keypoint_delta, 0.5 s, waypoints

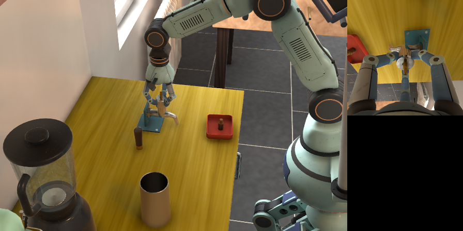R -55 896 1199, 0 100 0, -71 0 71, 31, tips 0 -23 145, 20 12 146, -20 12 145. Base. Camera 1906, -1 63 78, 100 1 0

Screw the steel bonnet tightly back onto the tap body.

R500502499455501504546500501t500532481i462477469m537478472 B500500500
